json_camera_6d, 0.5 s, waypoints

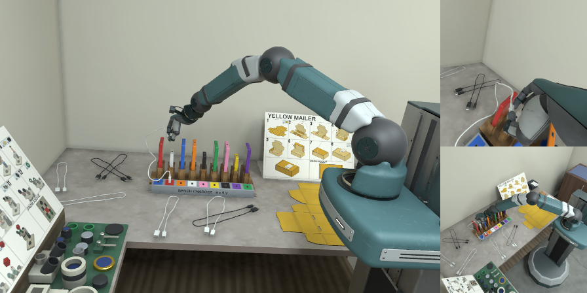R -198 -27 1416, -42 87 27, -31 -42 85, 2, tips 18 35 106, 18 58 109, 7 45 62. Base. Camera 707, 10 -93 -37
{"arm": {"position": [-0.198, -0.027, 1.416], "rotation": [-0.854, -0.274, -0.443, -0.309, -0.418, 0.854], "gripper": 0.002, "thumb": [0.018, 0.035, 0.106], "index": [0.018, 0.058, 0.109], "middle": [0.007, 0.045, 0.062]}, "base": [0.000, 0.000, 0.000]}

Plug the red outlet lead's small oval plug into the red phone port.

{"arm": {"position": [-0.194, -0.041, 1.454], "rotation": [-0.787, -0.568, -0.242, -0.037, -0.347, 0.937], "gripper": 0.000, "thumb": [0.019, 0.048, 0.099], "index": [0.021, 0.045, 0.101], "middle": [0.007, 0.046, 0.061]}, "base": [0.000, 0.000, 0.000]}
